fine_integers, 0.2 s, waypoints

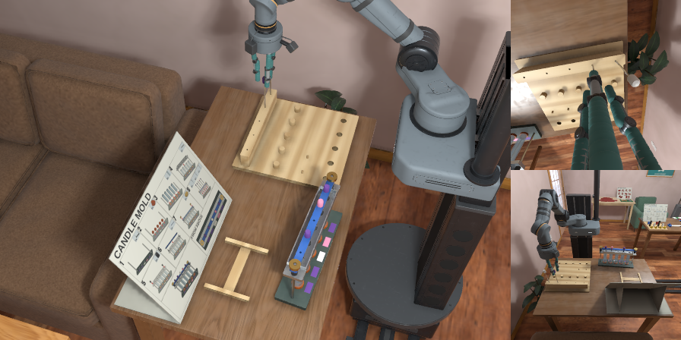R 581 -139 191, 0 0 -100, 51 -86 0, 30. Base. Camera 241 1234 1498, 16 -60 -78, -97 -25 -1
58135,-13870,19124,-30300,-8272,-80,3036,0,0,0

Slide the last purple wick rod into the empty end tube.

58121,-13875,19102,-30299,-8270,-95,735,6,-2,-1
